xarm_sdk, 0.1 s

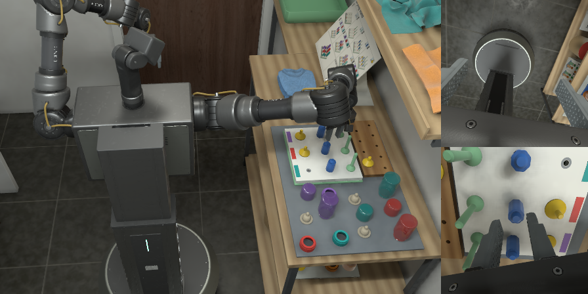R 109 -689 150, 1 0 -100, -29 96 0, 30. L 387 -10 286, 0 0 -100, 0 -100 0, 110. Base. Camera -1014 -149 1458, 64 -7 -76, -9 -100 2
right.set_servo_cartesian([108.9, -689.4, 150.2, 179.8, 0.4, -163.0])
right.set_gripper_position(235)
left.set_servo_cartesian([386.8, -9.5, 286.3, 180.0, 0.0, 0.0])
left.set_gripper_position(850)
base.move(0.0, 0.0, 0.0)

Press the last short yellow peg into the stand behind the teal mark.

right.set_servo_cartesian([94.7, -747.3, 148.9, 180.0, -0.1, -161.0])
left.set_servo_cartesian([387.1, -9.3, 286.2, 180.0, 0.0, 0.0])
base.move(-0.1, 0.1, 0.0)
